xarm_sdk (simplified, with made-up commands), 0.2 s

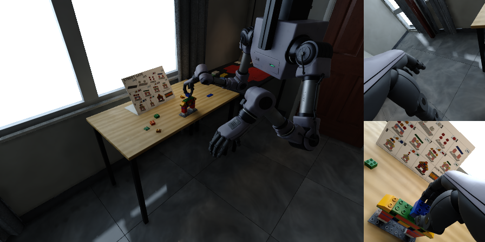R 367 -409 163, 0 0 -100, 52 -85 0, 25, tips 14 27 124, 22 67 125, 5 67 125, -12 43 56, -28 40 51. L 460 340 288, 0 0 -100, -100 0 0, 96, tips 15 12 123, 26 -105 124, 5 -106 125, -16 -106 122, -40 -102 103. Base. Camera 777 843 789, -23 -80 -55, -96 28 -1
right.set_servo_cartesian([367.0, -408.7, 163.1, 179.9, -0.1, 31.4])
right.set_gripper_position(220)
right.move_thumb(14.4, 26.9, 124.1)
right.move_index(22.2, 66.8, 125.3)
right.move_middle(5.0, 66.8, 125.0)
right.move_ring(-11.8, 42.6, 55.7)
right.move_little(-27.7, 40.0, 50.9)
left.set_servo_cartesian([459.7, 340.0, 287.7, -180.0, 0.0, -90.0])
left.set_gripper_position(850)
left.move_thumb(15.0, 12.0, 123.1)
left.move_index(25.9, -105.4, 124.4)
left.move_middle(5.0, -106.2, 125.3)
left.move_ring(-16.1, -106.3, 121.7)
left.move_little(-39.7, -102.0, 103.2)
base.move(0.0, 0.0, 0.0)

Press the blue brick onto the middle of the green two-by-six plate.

right.set_servo_cartesian([368.1, -408.4, 162.2, 180.2, 0.0, 31.4])
right.set_gripper_position(91)
right.move_thumb(20.6, 69.4, 102.8)
right.move_index(20.2, 43.4, 116.8)
right.move_middle(5.0, 45.4, 115.0)
right.move_ring(-11.6, 42.7, 55.6)
right.move_little(-27.5, 40.1, 50.9)
left.set_servo_cartesian([460.0, 340.0, 287.8, -180.0, -0.1, -90.0])
base.move(0.3, -0.1, 0.0)
